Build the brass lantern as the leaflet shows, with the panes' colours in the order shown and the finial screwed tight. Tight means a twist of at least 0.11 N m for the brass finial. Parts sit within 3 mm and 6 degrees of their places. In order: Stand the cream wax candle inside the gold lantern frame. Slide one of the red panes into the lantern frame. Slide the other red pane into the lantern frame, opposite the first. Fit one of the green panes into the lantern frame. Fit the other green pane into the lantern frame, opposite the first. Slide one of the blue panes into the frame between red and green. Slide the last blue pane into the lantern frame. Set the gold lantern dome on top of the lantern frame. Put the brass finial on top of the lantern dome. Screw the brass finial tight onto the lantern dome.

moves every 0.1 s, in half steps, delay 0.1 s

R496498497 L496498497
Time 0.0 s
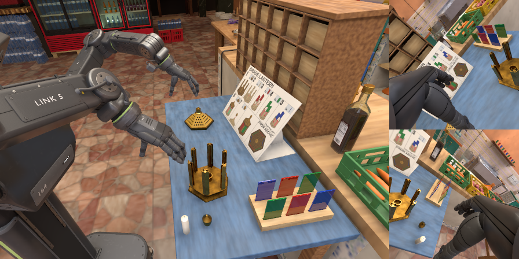C536 R476584347500600500600500492081t513490603i518589604m503590605r489590602l476588586e417530281 L484591438500600500400500508080t513510603i518411604m503410605r489410602l476412586e398553482

R496494497 L496494497
R497482499e503484501 L497480499e502482499
R499464498e503466501 L497462499e502462499
R499444498e501448502 L499442498e502446499
R496432497e498442501 L496430497e503438496
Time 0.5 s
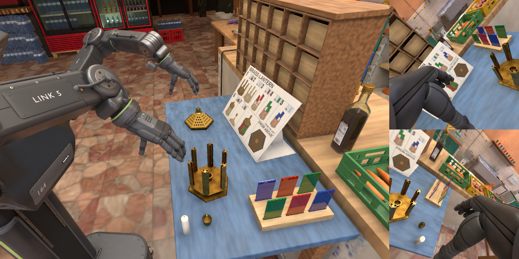C536 R476581347500600500600500492081t513490603i518589604m503590605r489590602l476588586e417525281 L484588438500600500400500508080t513510603i518411604m503410605r489410602l476412586e398548481

R496434497e500444500 L496434497e503438496
R496438497e500444500 L496438497e501440497
R498442496e503446501 L499442498e502442499
R499444498e503446501 L499444498e502444499
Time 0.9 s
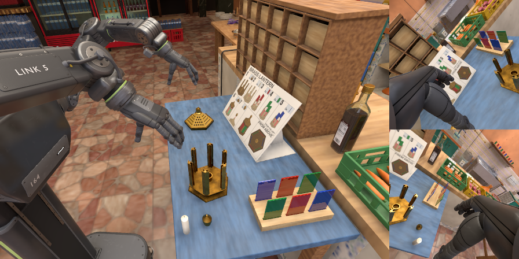C536 R476570347500600500600500492081t513490603i518589604m503590605r489590602l476588586e417516281 L484577438500600500400500508080t513510603i518411604m503410605r489410602l476412586e398538481

R497452499e503448501 L497452499e503448501
R496468497e504458500 L496468497e503460501
R496484497
hold
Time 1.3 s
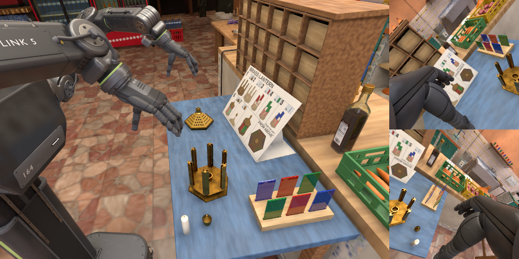C536 R476563347500600500600500492081t513490603i518589604m503590605r489590602l476588586e417509281 L484570438500600500400500508080t513510603i518411604m503410605r489410602l476412586e398532482

hold
hold
hold
hold
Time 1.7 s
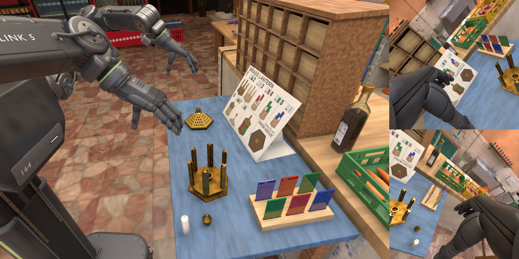C536 R476563347500600500600500492081t513490603i518589604m503590605r489590602l476588586e417508281 L484570438500600500400500508080t513510603i518411604m503410605r489410602l476412586e398531482

B500498503
B501494509
B503488517
B504482525
B505477533
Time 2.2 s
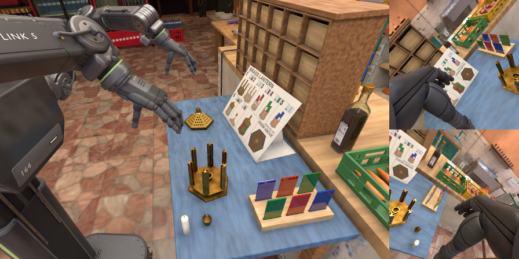C536 R477563348500600500600500495081t513490603i518589604m503590605r489590602l476588586e421508279 L482570439500600500400500504080t513510603i518411604m503410605r489410602l476412586e393531479

B506472541
B508466549
B510461556
B511457563
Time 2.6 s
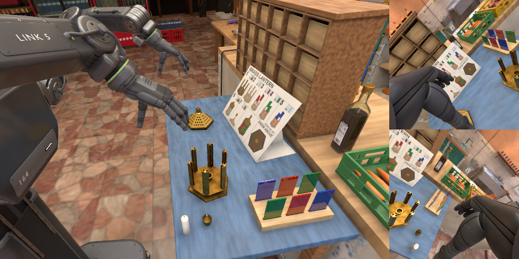C536 R480563350500600500600500508081t513490603i518589604m503590605r489590602l476588586e434508275 L474570441500600500400500492080t513510603i518411604m503410605r489410602l476412586e380531469

B512454568
B513450573
B514447577
B515444582
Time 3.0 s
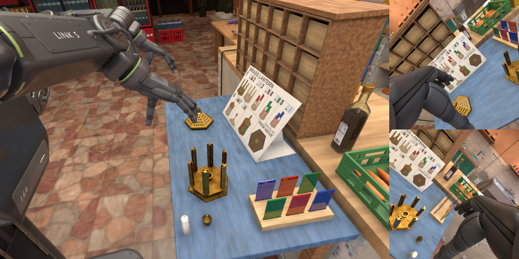C536 R484563355500600500596500527081t513490603i518589604m503590605r489590602l476588586e455508272 L460570443500600500404500473080t513510603i518411604m503410605r489410602l476412586e362531450

B516442584
B517441586
B517441587
B517440588
